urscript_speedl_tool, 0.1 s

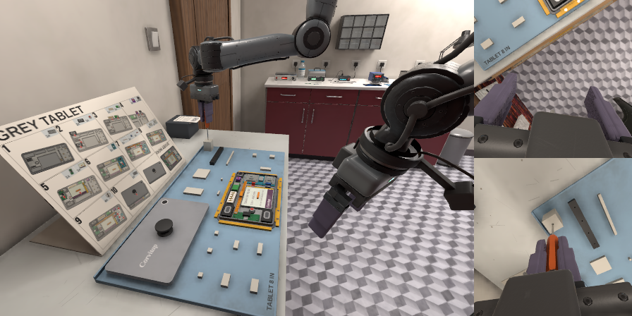R -117 256 801, 0 100 0, 83 0 -56, 16. L 167 257 285, -16 96 23, 82 0 58, 94. Base. Camera 395, -1 47 88, 100 1 0

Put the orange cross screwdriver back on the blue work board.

speedl(in_tool([0.000, 0.000, 0.011, 0.00, 0.00, 0.00]), a=5) # right
rq_move(216) # right
speedl(in_tool([0.000, 0.000, 0.000, 0.00, 0.00, 0.00]), a=5) # left
rq_move(1) # left
set_base([0.000, 0.000, 0.00])
